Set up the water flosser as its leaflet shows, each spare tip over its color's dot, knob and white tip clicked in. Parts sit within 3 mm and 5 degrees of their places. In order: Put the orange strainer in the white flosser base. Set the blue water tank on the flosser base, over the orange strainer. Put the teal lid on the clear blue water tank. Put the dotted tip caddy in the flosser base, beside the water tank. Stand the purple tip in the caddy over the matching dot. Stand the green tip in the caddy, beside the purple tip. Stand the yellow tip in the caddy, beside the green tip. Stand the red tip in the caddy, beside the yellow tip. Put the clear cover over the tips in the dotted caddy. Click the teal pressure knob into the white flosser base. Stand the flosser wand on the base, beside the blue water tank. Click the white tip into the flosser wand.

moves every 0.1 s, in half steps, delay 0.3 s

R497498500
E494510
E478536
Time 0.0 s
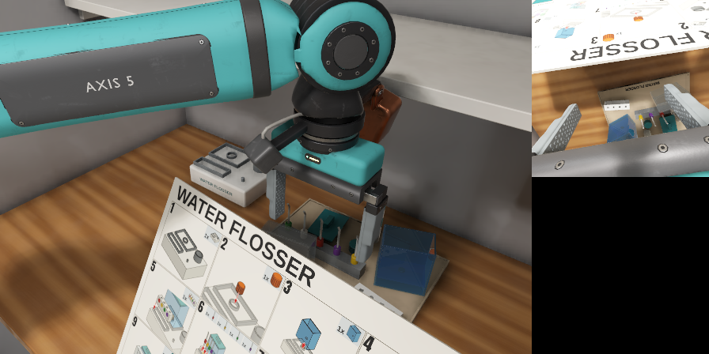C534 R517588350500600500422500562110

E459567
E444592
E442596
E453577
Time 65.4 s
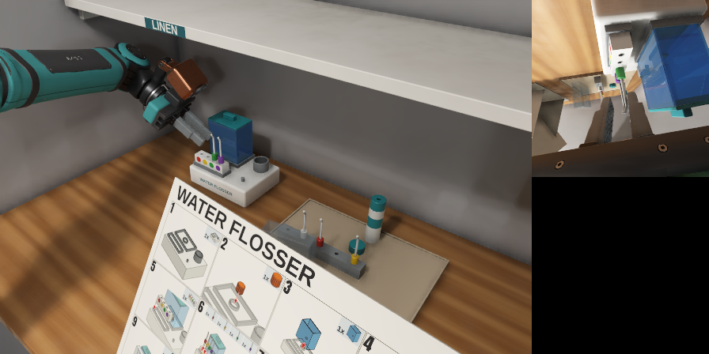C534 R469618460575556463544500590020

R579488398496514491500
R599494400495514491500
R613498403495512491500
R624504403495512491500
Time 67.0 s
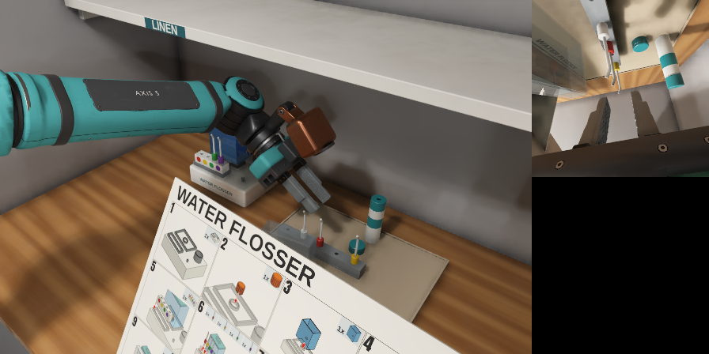C534 R528620403563560451561501579029

R536538474520512520500
R518522487
R506510495504502504500
hold
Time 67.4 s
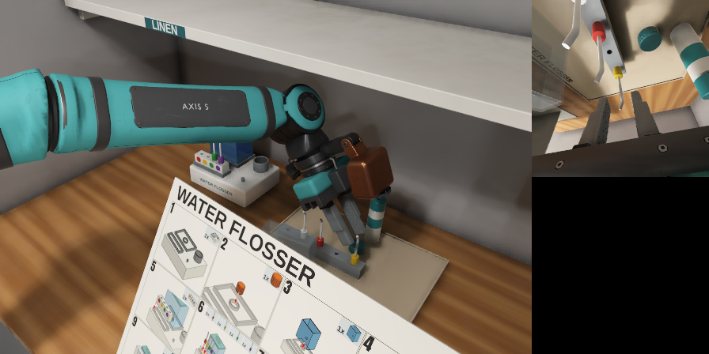C534 R541629392544580459568500574029

hold
hold
hold
hold
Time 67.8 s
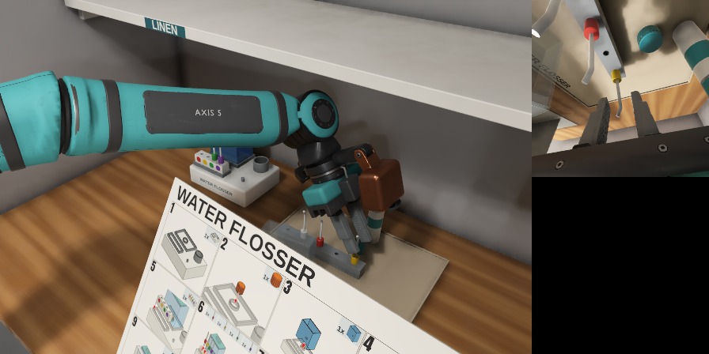C534 R542631391541582461569500572029

R496496501
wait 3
R497498500
hold
hold
R497510500
R497524500
R497538500
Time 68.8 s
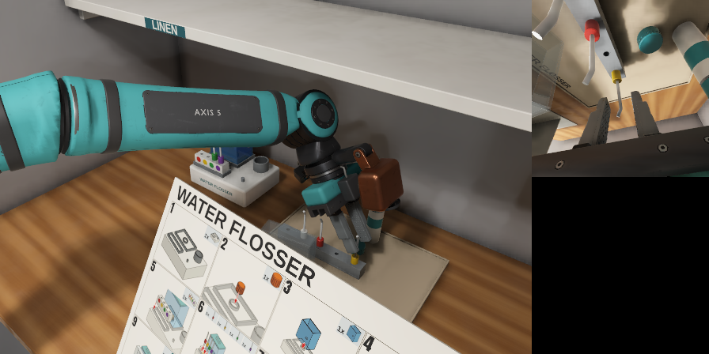C534 R542631391541582461569500572029

R497542500
R497536500
R497524500
R497512500
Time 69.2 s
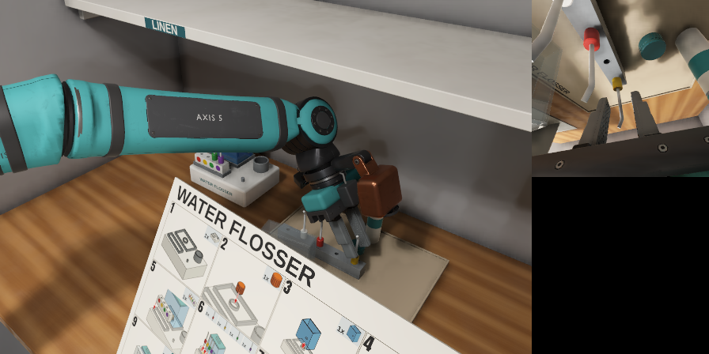C534 R542635391541582461569500573029

R497504500501500501481
hold
hold
hold
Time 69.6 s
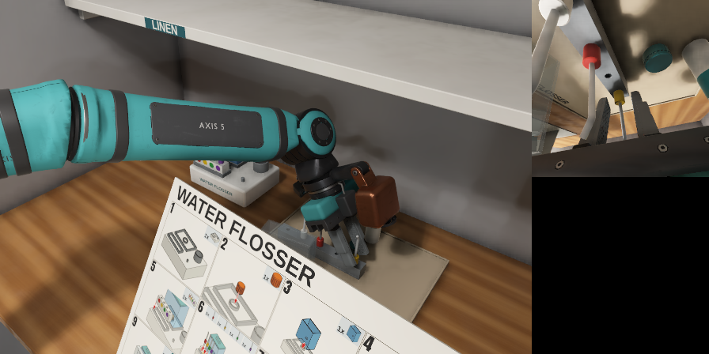C534 R542639391541582461569500572029

R497496500
R497488500500500500497
R497478500
R497464500
R497454503
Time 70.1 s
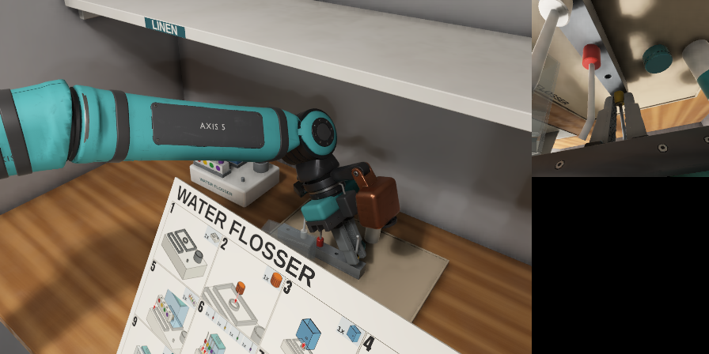C534 R542639391541583461569500572012

R491448517500502497500
R482446536
R466450569497500497500
R449456597497498497500
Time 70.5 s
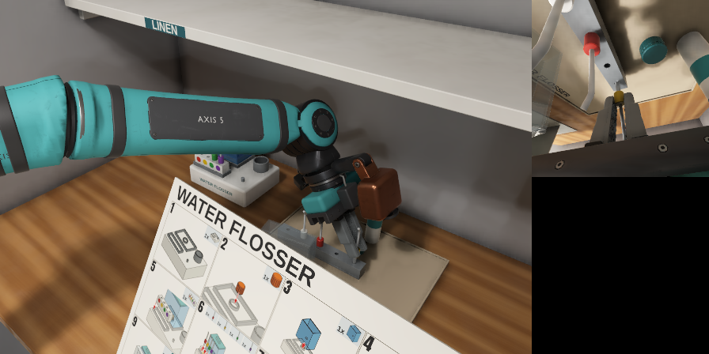C534 R542634392541583461569500572012

R423466613496494496500
R400472615496492496500
R378480604
R363486593497494497500
